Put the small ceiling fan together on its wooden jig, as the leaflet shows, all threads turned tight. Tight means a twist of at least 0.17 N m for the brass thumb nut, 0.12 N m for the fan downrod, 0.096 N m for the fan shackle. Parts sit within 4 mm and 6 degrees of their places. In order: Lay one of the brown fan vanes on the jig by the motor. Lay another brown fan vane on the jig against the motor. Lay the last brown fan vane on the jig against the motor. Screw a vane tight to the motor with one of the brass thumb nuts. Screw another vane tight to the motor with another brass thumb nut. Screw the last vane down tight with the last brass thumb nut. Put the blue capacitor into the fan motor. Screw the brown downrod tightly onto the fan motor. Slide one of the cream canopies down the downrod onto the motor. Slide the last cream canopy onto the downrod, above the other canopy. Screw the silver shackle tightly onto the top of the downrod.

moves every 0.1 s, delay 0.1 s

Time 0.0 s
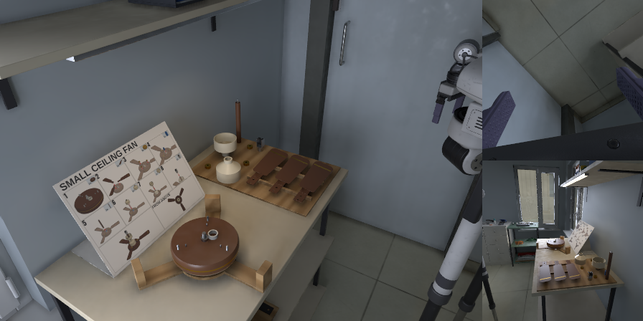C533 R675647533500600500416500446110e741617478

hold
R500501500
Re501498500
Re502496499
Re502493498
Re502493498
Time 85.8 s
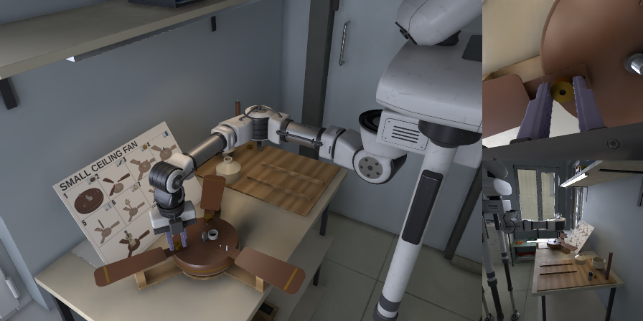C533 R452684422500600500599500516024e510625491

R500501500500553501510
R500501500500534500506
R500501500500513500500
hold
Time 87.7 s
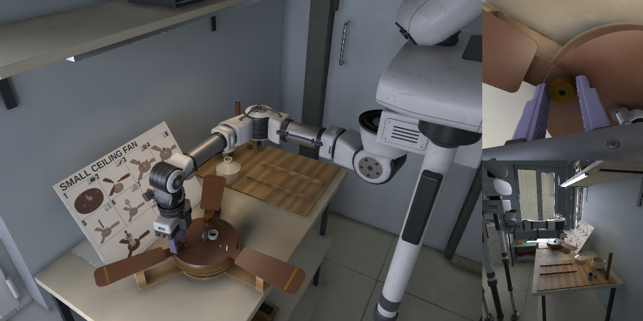C533 R452684422500600500525500597030e510625491

R500500500500439500500
R500500500500439500500e500502500
R500499500500439500500
R500500500500439500500
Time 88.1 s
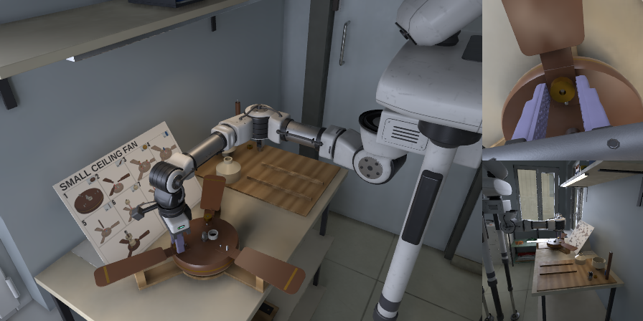C533 R452684422500600500441500581030e510625491

R500499500500439500500
R500500500500439500500
R500500500500439500500
R500500500501439500500
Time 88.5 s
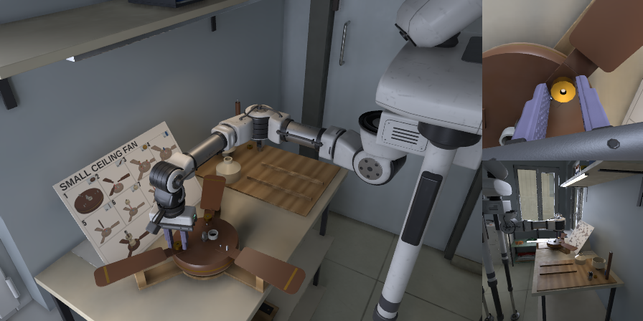C533 R453684422500600500400500505030e510625491

R500500500501439500500
R500500500500439500500e499504499
R500501500500439499500
R500500500500439499500
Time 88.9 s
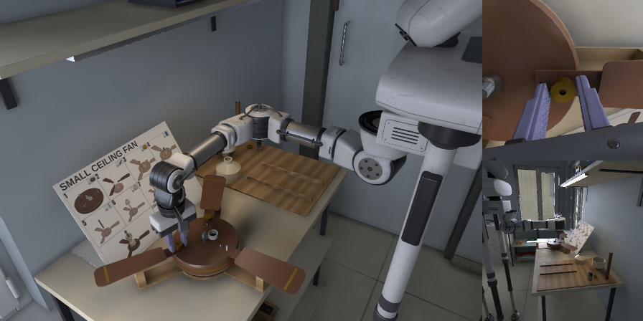C533 R453684422500600500441500419030e510625491

R500500500500439500500
R500500500500439500500
R500500500501439500500
R500500500501443500470
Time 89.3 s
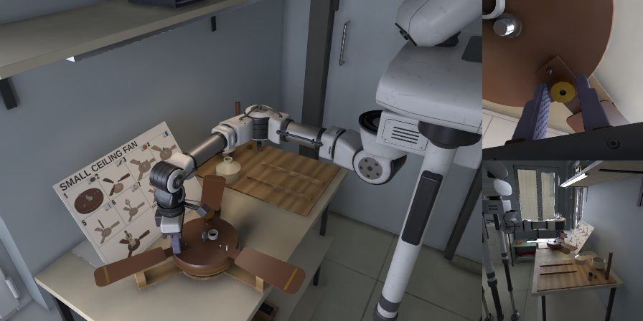C533 R453684422500600500515500401030e510625491

R500500500500463500500
hold
hold
R500500500500500500500
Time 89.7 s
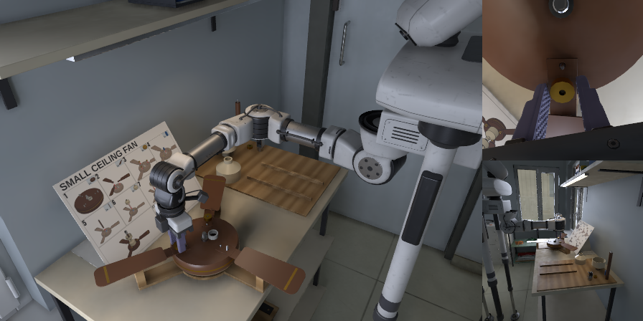C533 R453684422500600500564500423029e510625491

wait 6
R500500499
hold
hold
R500500499500525500500e500503500
R500500499500549500500
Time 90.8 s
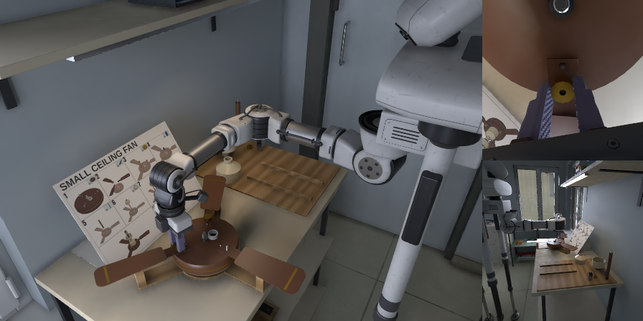C533 R453684422500600500562500421023e510625491

R500500499500560500500
R500500499500561500500
R500500500500561500500
R500500500500561501500e500503501
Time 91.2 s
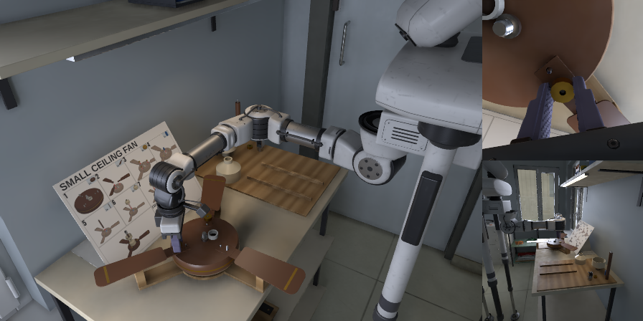C533 R453684422500600500480500402023e510625491

R500500500500561501500
R500500500499561500500
R500500500499561500500
R500500500500561501500
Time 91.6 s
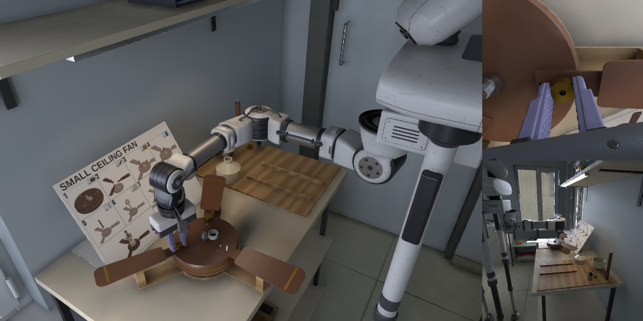C533 R452684421500600500418500443023e510625491

R500500500500561501500
R500500500500561501500
R500500500500561500500
R500500500500561500500e500502500
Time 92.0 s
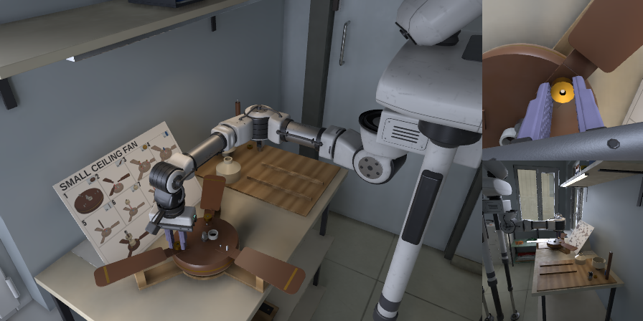C533 R452684421500600500408500538023e510625491

R500500500500561501500
R500500500500561501500
R500500500500561500500
R500500500500561500500
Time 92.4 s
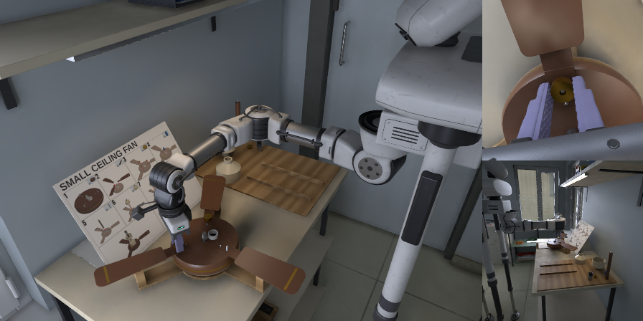C533 R452684422500600500461500592023e510625491

R500500500500561500500e500501500
R500500500500561500500
R500500499500562500500
R500500499500562501500
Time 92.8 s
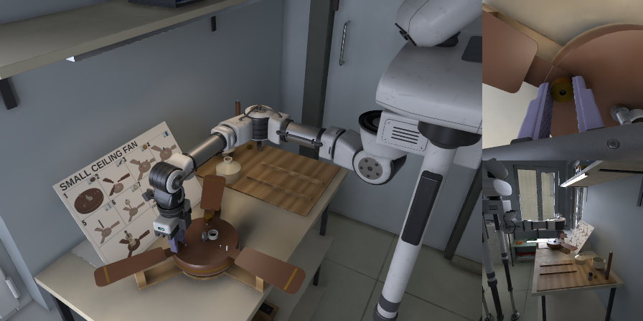C533 R452684422500600500546500589023e510625491

R500500500500561501500e500503501
R500500500500561501500
R500499500499561501500
R500499500499557501510
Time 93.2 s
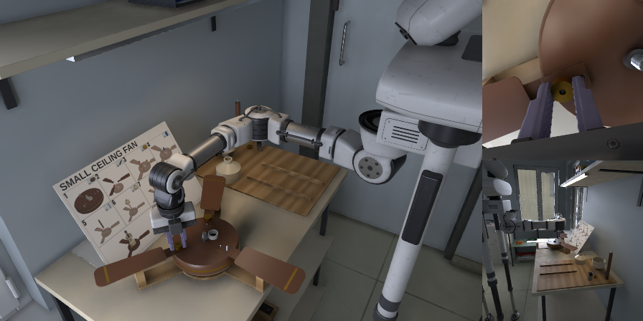C533 R452684422500600500598500520022e509625491

R500499500500536500508
R500499500500514500500
hold
hold
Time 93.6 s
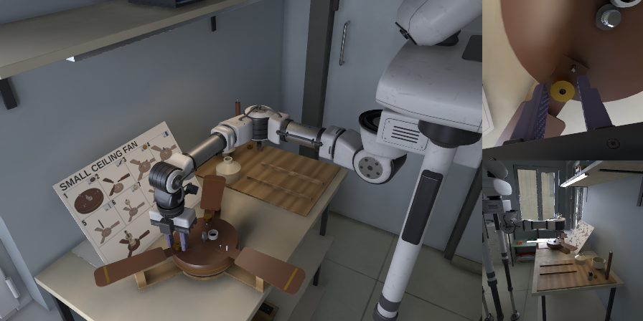C533 R452684421500600500594500466030e510625491

hold
hold
hold
R500500500500476500500
R500500499500451500500
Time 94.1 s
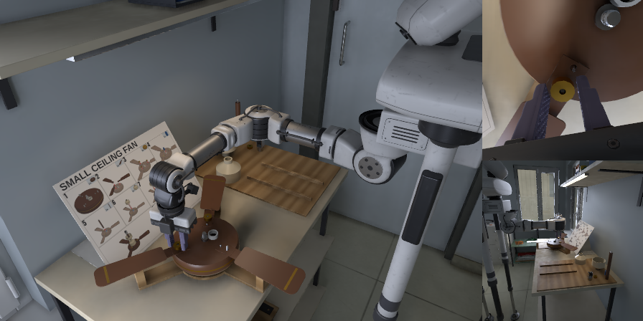C533 R452684422500600500595500469030e510625491

R500500500501440500500
R500500500501439500500
R500500500500439500500
R500500500500439499500e500504500
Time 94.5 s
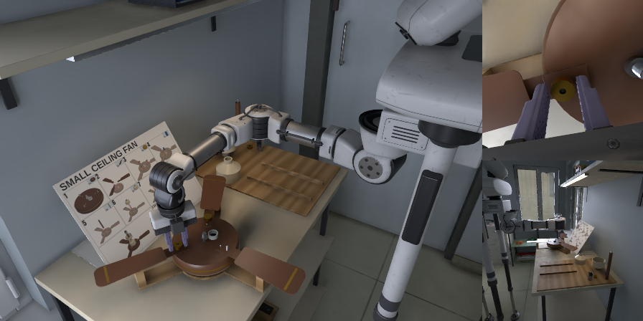C533 R452684421500600500586500552030e510624491

R500500500500439500500
R500500500500439500500
R500500500500439500500
R500500500501439500500
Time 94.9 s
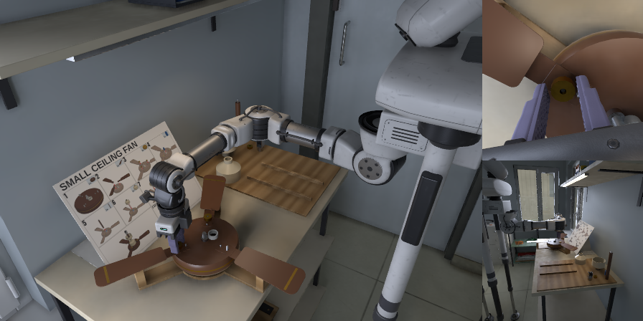C533 R452684421500600500514500599030e510625491

R500500500501439500500
R500500500500439500500
R500500500500439499500
R500500500500439499500
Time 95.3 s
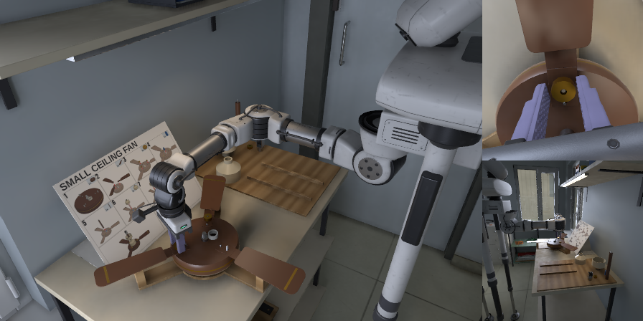C533 R453684421500600500432500574030e510625491

R500500500500439500500
R500500500500439500500e500505501
R500500501500439500500
R500501500500439500500
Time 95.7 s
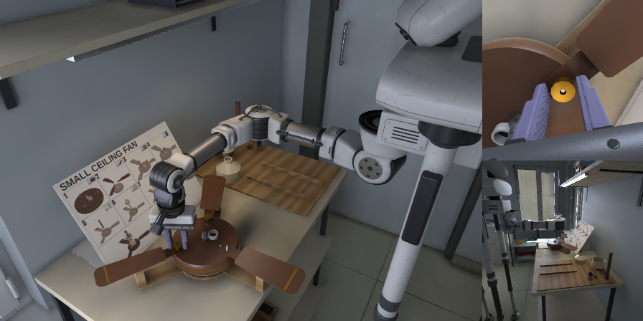C533 R453684421500600500400500494030e510625491

R500501500501439500500
R500500500501438500500
R500499500500438499500
R500500500500439499500
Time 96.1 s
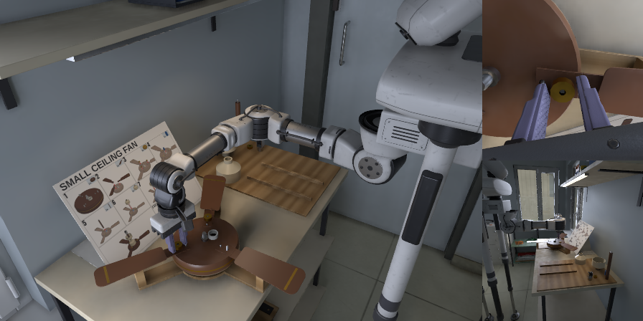C533 R453684421499600500442500418030e510625491

R500500500500439500500
R500500500500439500500e500502500
R500500500501439500500
R500500500501443500470
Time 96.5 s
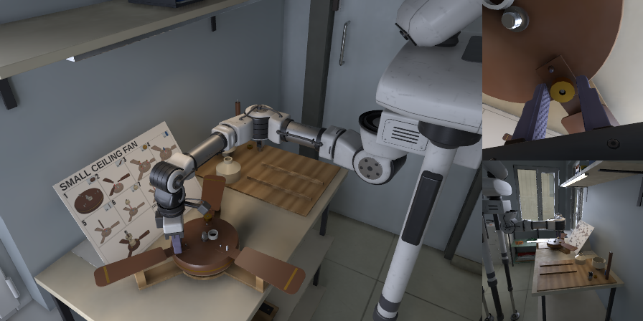C533 R453684422500600500526500404030e510625491

R500499500500464500500
R500500500500486499500
hold
hold
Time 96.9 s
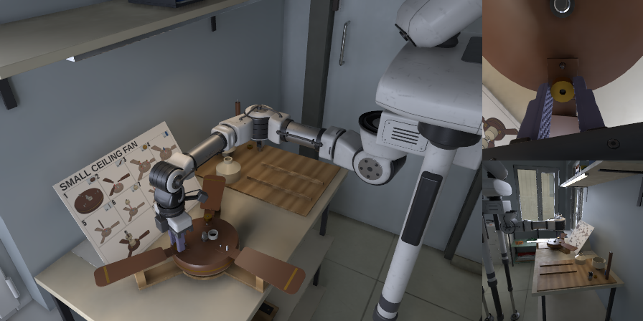C533 R452684422500600500565500424023e510625491

hold
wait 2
R500500499500525501500
R500500499500549501500
R500500500500560500500e500502500
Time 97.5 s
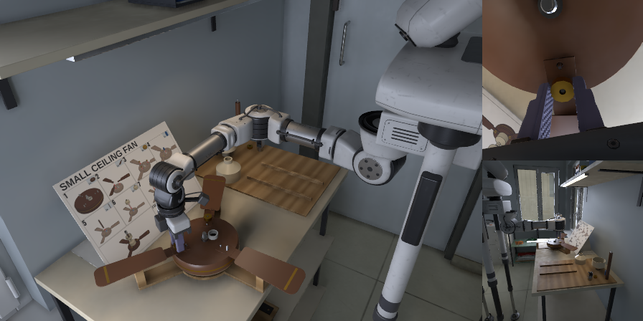C533 R452684421500600500545500411023e510625491

R501500500499561500500
R501500500499561500500
R501500499499561500500
R501500499500561500500e499503499
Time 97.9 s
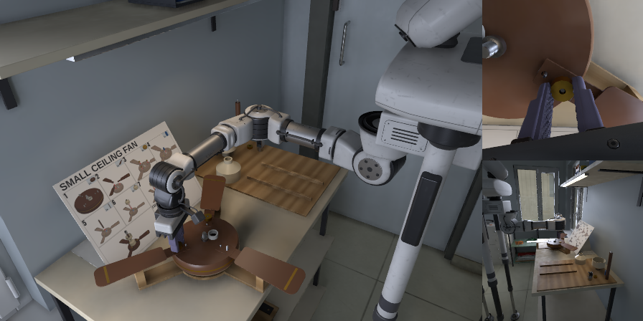C533 R452684422500600500450500413022e510625491

R500500499500561500500
R500500499499561501500
R500500499499561501500
R500500499499561501500
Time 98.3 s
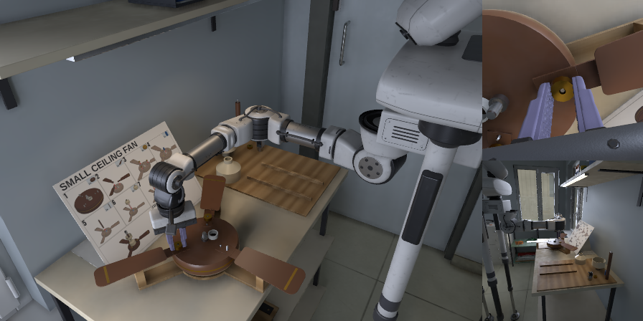C533 R452684422500600500401500484022e510625491

R500500499500562501500
R500500499500562501500
R500500499499561501500
R500500499499561501500e501504502
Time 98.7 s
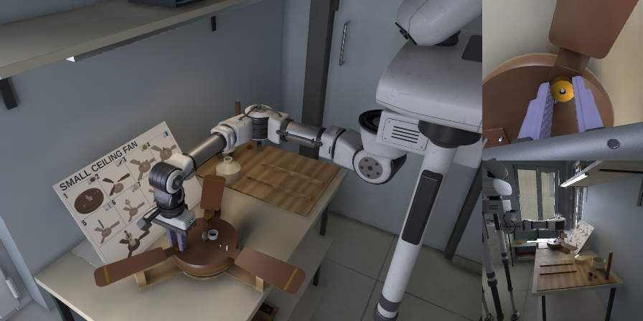C533 R453684422500600500419500558022e509625491

R500500499500561501500
R500500499500561501500
R500500499500561501500
R500500500500561501500
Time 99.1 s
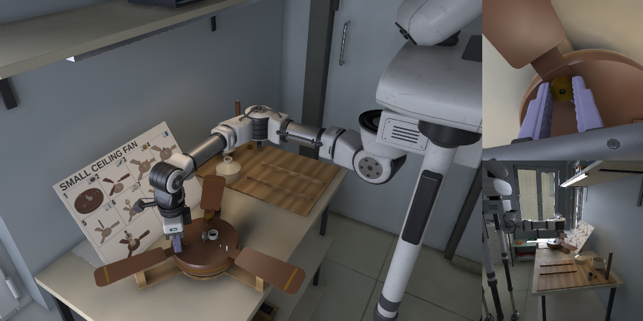C533 R453684422500600500493500600022e510625491

R500500500500561501500
R500500500500561501500
R500500500500561500500
R500500500499561500500e499503499
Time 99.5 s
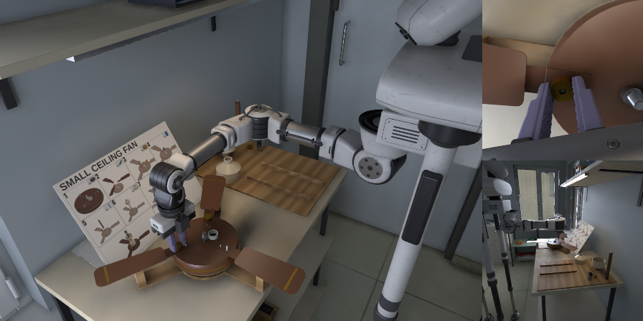C533 R453684421500600500573500569022e510625491

R500500500499562501500
R500500500500562501500
R500499500500557501510
R500499500500536500508
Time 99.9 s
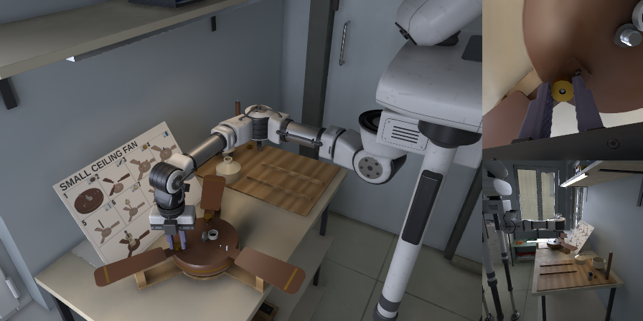C533 R452684421500600500599500487022e510625491

R500499500500514500500
hold
hold
hold
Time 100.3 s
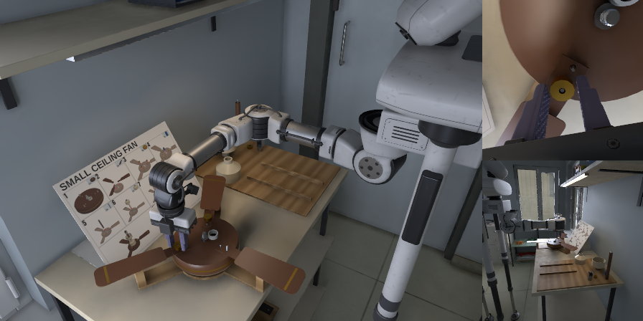C533 R452684421500600500594500466030e509625491

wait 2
R500500500500476500500
R500500500500451500500
R500500500500440500500e501505502
R500500500500439500500
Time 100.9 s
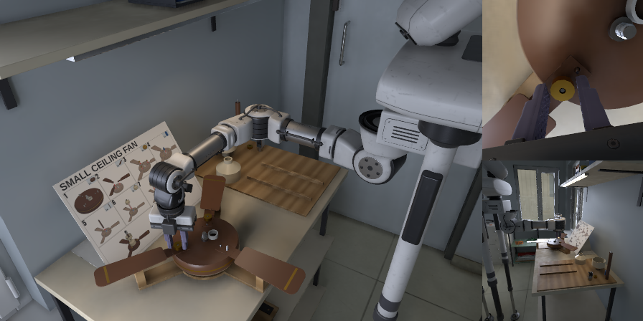C533 R452684421500600500600500499030e510624491

R500501500500439500500
R500500500500439500500
R500500500500439499500
R500500500500439500500
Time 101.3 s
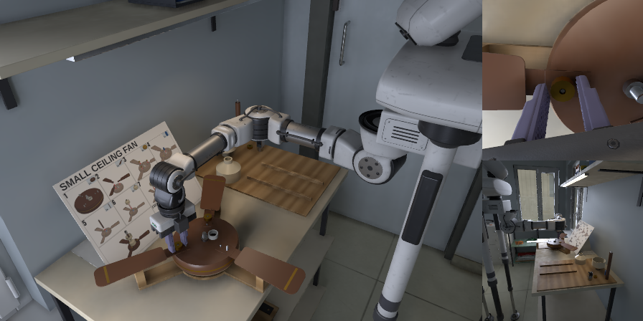C533 R452684421500600500564501577030e510625491

R500500500500439500500
R500500500501439500500
R500500500501439500500
R500500500500439500500e499504500
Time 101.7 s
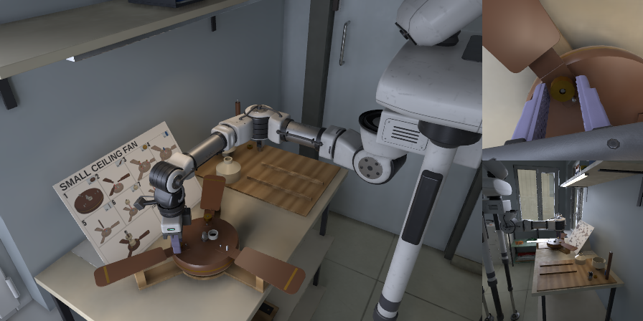C533 R452684421500600500481500598030e510625491

R500500500500439500500
R500500500500439500500
R500500500500439500500
R500500500500439499500
